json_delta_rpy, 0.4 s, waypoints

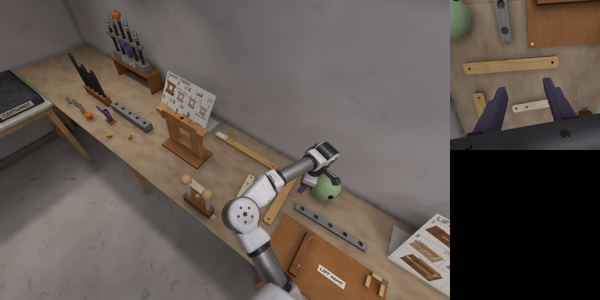R 695 208 292, 0 0 -100, -99 -17 0, 50. Base. Camera 152 254 1050, 51 34 -79, 60 -80 5

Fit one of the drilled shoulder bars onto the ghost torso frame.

{"arm": {"position": {"x": 10.5, "y": 94.0, "z": -78.6}, "rotation": {"roll": -0.4, "pitch": -0.5, "yaw": 33.7}}, "base": {"forward": -0.1, "left": -0.2, "turn_left": 0.0}}
